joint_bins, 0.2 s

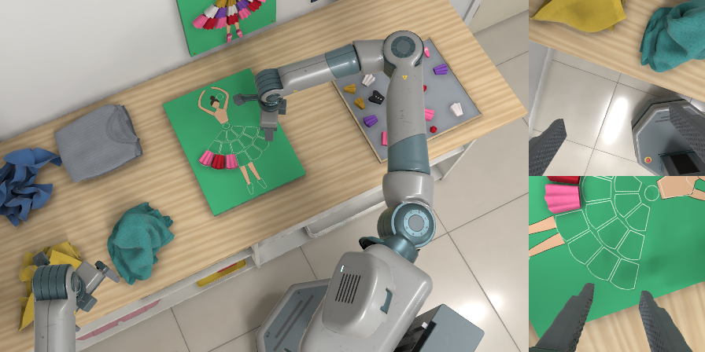R joints 103 59 -109 112 -87 80 18, 551 -356 888, 0 0 -100, 54 -84 0, 57. L joints 122 52 -104 103 -68 98 -130, 560 323 1104, 0 0 -100, 0 -100 0, 128. Torso joints 643. Base. Camera 118 228 2479, 21 -27 -94, -81 -59 -1

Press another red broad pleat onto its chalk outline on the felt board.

136 151 121 129 126 132 129 113 128 128 128 127 128 128 128 255 127 128 128 128
